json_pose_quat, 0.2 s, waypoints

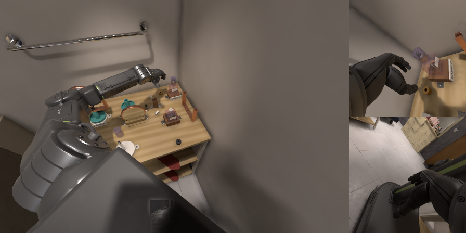R -6 -240 553, -3 13 -99, -93 35 7, 81, tips 13 -10 103, 18 89 104, 3 90 105, -11 90 102, -24 88 86. L 585 479 900, 31 16 -94, -94 -6 -33, 43, tips 13 -11 104, 20 -67 106, 5 -67 105, -8 -34 56, -18 -33 50. Base. Head 35 51. Camera 113 44 1362, 51 36 -78, 57 -82 0
{"right": {"position": [-0.006, -0.240, 0.553], "rotation": [0.024, -0.567, 0.821, 0.061], "gripper": 0.081, "thumb": [0.013, -0.010, 0.103], "index": [0.018, 0.089, 0.104], "middle": [0.003, 0.090, 0.105], "ring": [-0.011, 0.090, 0.102], "little": [-0.024, 0.088, 0.086]}, "left": {"position": [0.585, 0.479, 0.900], "rotation": [0.167, -0.725, 0.665, -0.064], "gripper": 0.043, "thumb": [0.013, -0.011, 0.104], "index": [0.020, -0.067, 0.106], "middle": [0.005, -0.067, 0.105], "ring": [-0.008, -0.034, 0.056], "little": [-0.018, -0.033, 0.050]}, "base": [0.000, 0.000, 0.000], "head": [0.611, 0.898]}

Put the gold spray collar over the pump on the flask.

{"right": {"position": [-0.007, -0.240, 0.553], "rotation": [0.023, -0.568, 0.820, 0.060]}, "left": {"position": [0.611, 0.513, 0.860], "rotation": [0.106, -0.753, 0.649, -0.040], "index": [0.020, -0.067, 0.105], "middle": [0.005, -0.068, 0.105]}, "base": [0.000, 0.000, -0.002], "head": [0.609, 0.898]}
